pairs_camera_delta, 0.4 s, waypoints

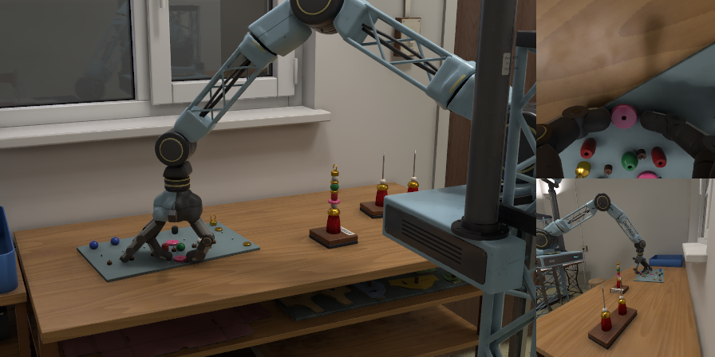R -213 194 1652, -1 97 25, -100 -2 6, 32, tips 0 -29 158, 30 124 157, 0 27 160, -30 124 157. Base. Camera 629, 0 -97 -26

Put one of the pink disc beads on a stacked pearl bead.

position x=+0 y=+0 z=+0 rotation rx=+0.0 ry=+0.3 rz=+0.0 grip=-12 thumb thumb_x=+0 thumb_y=+4 thumb_z=+0 index index_x=+0 index_y=+1 index_z=+0 middle middle_x=+0 middle_y=-9 middle_z=+0 ring ring_x=+0 ring_y=-1 ring_z=+1 | base forward=+0 left=+0 turn_left=+0.1
